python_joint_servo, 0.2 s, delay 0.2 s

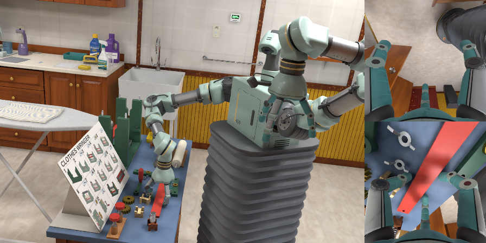R joints 71 29 -105 111 -141 89 90, 390 -101 14, 0 0 -100, -89 46 0, 63, tips 0 -40 146, 35 19 146, -34 20 146. L joints 14 130 13 108 -87 125 -112, 271 410 528, 0 0 -100, 0 -100 0, 142, tips 0 82 147, 71 -41 147, -71 -41 147. Torso joints 428. Base. Camera 848 1089 840, -38 -86 -35, -93 37 9
right.servo_j([1.241, 0.497, -1.832, 1.945, -2.465, 1.555, 1.563])
right.gripper.move(0.063)
right.move_thumb(0.000, -0.040, 0.146)
right.move_index(0.035, 0.019, 0.146)
right.move_middle(-0.034, 0.020, 0.146)
left.servo_j([0.247, 2.270, 0.220, 1.889, -1.520, 2.187, -1.950])
left.gripper.move(0.142)
left.move_thumb(0.000, 0.082, 0.147)
left.move_index(0.071, -0.041, 0.147)
left.move_middle(-0.071, -0.041, 0.147)
torso.move(0.428)
base.move(0.000, 0.000, 0.000)

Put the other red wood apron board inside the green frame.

right.servo_j([1.237, 0.498, -1.833, 1.937, -2.465, 1.549, 1.558])
right.gripper.move(0.060)
right.move_thumb(0.000, -0.036, 0.147)
right.move_index(0.032, 0.019, 0.147)
right.move_middle(-0.032, 0.019, 0.147)
left.servo_j([0.243, 2.271, 0.222, 1.888, -1.519, 2.186, -1.949])
